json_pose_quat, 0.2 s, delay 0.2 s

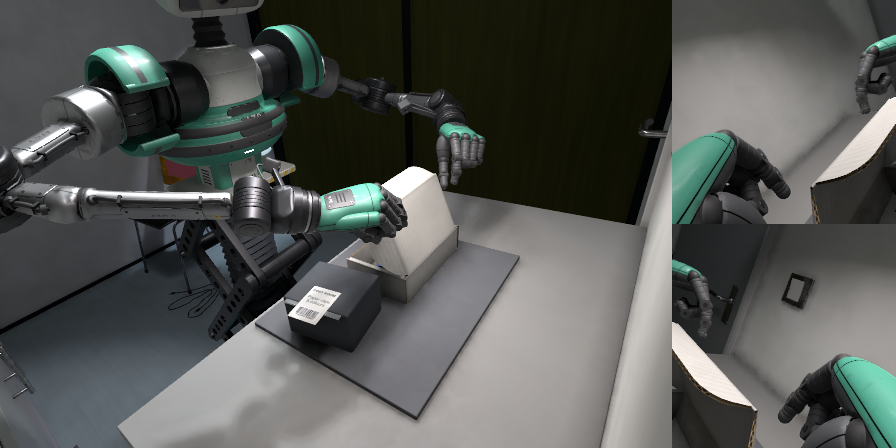R 498 -81 1018, 18 57 -80, 68 52 52, 20, tips 15 22 124, 15 72 125, 7 43 74, -10 40 66, -21 39 60. L 501 140 1018, 17 -56 -81, -66 54 -52, 20, tips 15 -22 124, 15 -72 125, 7 -44 74, -10 -40 66, -22 -39 60. Base. Camera 794 -521 1321, -60 65 -47, 77 63 -11
{"right": {"position": [0.498, -0.081, 1.018], "rotation": [0.031, -0.379, -0.871, -0.312], "gripper": 0.020, "thumb": [0.015, 0.022, 0.124], "index": [0.015, 0.072, 0.125], "middle": [0.007, 0.043, 0.074], "ring": [-0.010, 0.040, 0.066], "little": [-0.021, 0.039, 0.060]}, "left": {"position": [0.501, 0.140, 1.018], "rotation": [0.032, 0.367, -0.877, 0.308], "gripper": 0.020, "thumb": [0.015, -0.022, 0.124], "index": [0.015, -0.072, 0.125], "middle": [0.007, -0.044, 0.074], "ring": [-0.010, -0.040, 0.066], "little": [-0.022, -0.039, 0.060]}, "base": [0.000, 0.000, 0.000]}

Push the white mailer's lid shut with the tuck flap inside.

{"right": {"position": [0.489, -0.074, 1.011], "rotation": [0.064, -0.397, -0.880, -0.252], "middle": [0.006, 0.043, 0.074]}, "left": {"position": [0.491, 0.133, 1.011], "rotation": [0.064, 0.384, -0.887, 0.249], "gripper": 0.021, "thumb": [0.016, -0.023, 0.125], "index": [0.015, -0.071, 0.125], "little": [-0.021, -0.039, 0.060]}}
